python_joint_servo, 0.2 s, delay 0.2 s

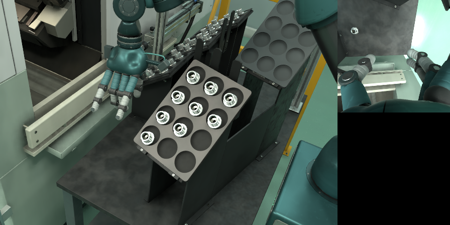R joints -13 34 87 -18 62 -65, 586 190 284, -10 13 -99, -5 99 13, 63, tips 0 -47 144, 35 103 129, 12 34 147, -12 35 147, -35 103 129. Camera 186 819 860, 32 -71 -63, -87 -48 10
arm.servo_j([-0.219, 0.600, 1.522, -0.313, 1.074, -1.140])
arm.gripper.move(0.063)
arm.move_thumb(0.000, -0.047, 0.144)
arm.move_index(0.035, 0.103, 0.129)
arm.move_middle(0.012, 0.034, 0.147)
arm.move_ring(-0.012, 0.035, 0.147)
arm.move_little(-0.035, 0.103, 0.129)

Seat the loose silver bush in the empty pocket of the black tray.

arm.servo_j([-0.114, 0.672, 1.654, -0.289, 0.779, -1.305])
arm.gripper.move(0.047)
arm.move_thumb(0.000, -0.038, 0.144)
arm.move_index(0.035, 0.102, 0.130)
arm.move_middle(0.012, 0.028, 0.146)
arm.move_ring(-0.012, 0.028, 0.146)
arm.move_little(-0.035, 0.102, 0.130)
